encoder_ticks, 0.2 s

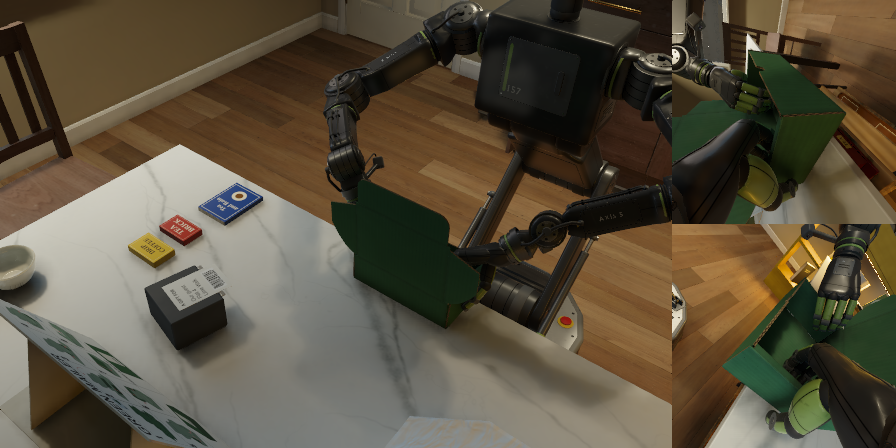R joints 59 35 -65 82 89 -64 -59, 521 -107 769, 16 -2 -99, -3 100 -2, 49, tips 15 15 124, 21 79 125, 4 79 126, -12 79 121, -28 81 109. L joints 88 43 -115 102 49 -16 -17, 541 96 792, 66 0 -75, 3 100 3, 32, tips 13 -25 124, 19 -74 126, 4 -71 124, -13 -68 122, -28 -68 109. Torso joints 339. Base. Camera 1386 457 1713, -61 -48 -64, -62 78 1
2715,2443,1314,2980,3056,1318,1378,49,15,15,124,21,79,125,4,79,126,-12,79,121,-28,81,109,3047,2535,741,3208,2602,1865,1853,32,13,-25,124,19,-74,126,4,-71,124,-13,-68,122,-28,-68,109,339,0,0,2048

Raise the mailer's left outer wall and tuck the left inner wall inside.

2709,2435,1297,2972,3032,1324,1383,58,15,15,124,23,97,125,4,80,126,-12,79,121,-28,81,109,3096,2489,698,3200,2668,1809,1834,38,14,-21,124,22,-76,124,4,-73,125,-13,-73,122,-28,-75,109,339,0,0,2048
